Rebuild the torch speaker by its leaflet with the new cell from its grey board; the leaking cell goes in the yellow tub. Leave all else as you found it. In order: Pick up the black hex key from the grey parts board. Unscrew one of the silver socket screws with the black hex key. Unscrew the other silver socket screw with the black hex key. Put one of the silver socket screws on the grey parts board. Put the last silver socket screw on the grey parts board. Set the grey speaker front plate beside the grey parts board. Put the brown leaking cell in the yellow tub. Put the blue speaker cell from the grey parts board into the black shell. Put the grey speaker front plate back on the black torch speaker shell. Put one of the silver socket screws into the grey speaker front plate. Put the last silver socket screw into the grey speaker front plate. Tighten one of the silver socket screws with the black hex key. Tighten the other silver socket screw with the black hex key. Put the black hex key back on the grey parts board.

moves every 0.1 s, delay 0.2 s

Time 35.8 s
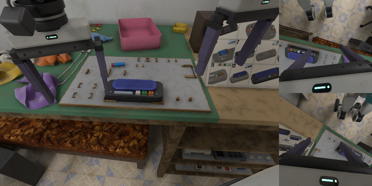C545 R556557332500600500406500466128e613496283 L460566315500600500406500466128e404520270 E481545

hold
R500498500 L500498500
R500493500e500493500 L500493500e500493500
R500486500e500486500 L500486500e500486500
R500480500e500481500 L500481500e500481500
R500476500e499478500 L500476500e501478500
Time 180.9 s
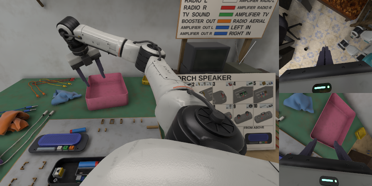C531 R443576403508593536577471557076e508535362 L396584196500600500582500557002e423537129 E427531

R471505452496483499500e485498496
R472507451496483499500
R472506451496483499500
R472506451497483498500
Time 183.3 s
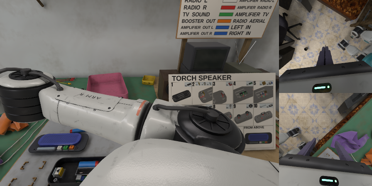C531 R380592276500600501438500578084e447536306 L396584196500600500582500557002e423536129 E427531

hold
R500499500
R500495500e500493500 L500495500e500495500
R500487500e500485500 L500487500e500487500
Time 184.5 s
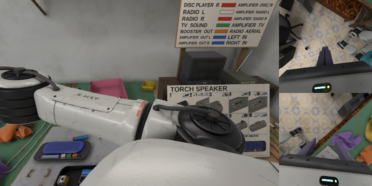C531 R380590275500600500437500578084e447534305 L396582196500600500582500557002e423536130 E427531

hold
hold
hold
hold
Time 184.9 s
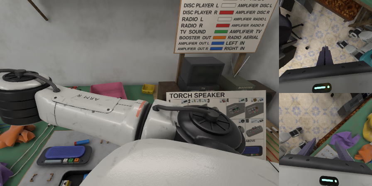C531 R380592275500600500437500578084e447536306 L396584196500600500582500557002e423537129 E427531

hold
B500500504
B500500515
B500500531
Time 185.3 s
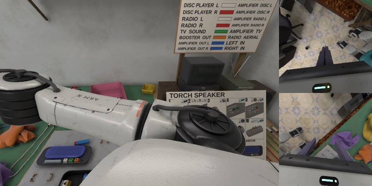C531 R380592275500600500437500578084e447536306 L396584196500600500582500557002e423537129 E427531

R500500498 L500500498 B500500546
B500500558
R500500498 B500500566
B500500569
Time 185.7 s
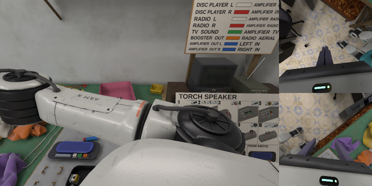C531 R380592275500600500437500578084e447536305 L396584196500600500582500557002e423537129 E427531

L501500499 B500500568
B500500564
B500500556
L500499501 B500500543
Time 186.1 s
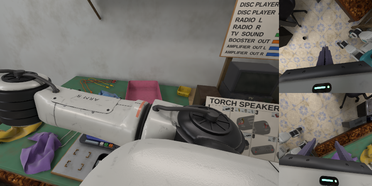C531 R380592274500600500437500578084e447536305 L396584196500600500582500557002e423537129 E427531

B500500528
R500500502 L500500502 B501500512
R500500503 L500500502 B507500501
B520500496
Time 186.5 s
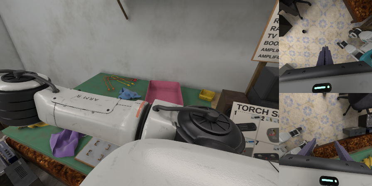C531 R380592274500600500437500578084e447536305 L396584196500600500582500557002e423537129 E427531

B536500495
B548500494
R498502500 B555500494
B556500494
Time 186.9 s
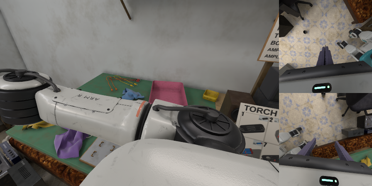C531 R379592275499600500437499578084e447536306 L396583196499600500582500557002e422537129 E427531

B553499494
L500500500 B544499494
B531500496
B516500498
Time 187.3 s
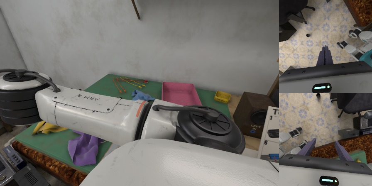C531 R380592275500600500437500578084e448536306 L396584196500600500582500557002e423537129 E427531

B504500497
B498500492
B498500484
B500500476
